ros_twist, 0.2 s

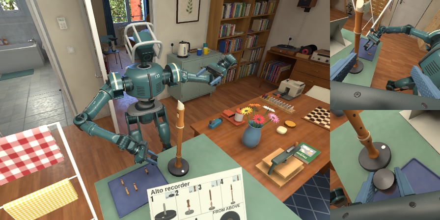R 542 -116 128, 29 70 -65, 92 -39 0, 37. L 365 276 471, 15 -92 -37, -98 -19 10, 110. Base. Camera 1163 -295 908, -77 30 -57, 38 93 -2

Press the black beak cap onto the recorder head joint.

right_twist: {linear: {x: -0.102, y: 0.009, z: 0.214}, angular: {x: -0.05, y: 0.02, z: -0.30}}
right_gripper: {position: 0.000}
left_twist: {linear: {x: 0.000, y: 0.000, z: 0.000}, angular: {x: 0.00, y: 0.00, z: 0.00}}
left_gripper: {position: 0.110}
cmd_vel: {linear: {x: 0.000, y: 0.000}, angular: {z: 0.00}}
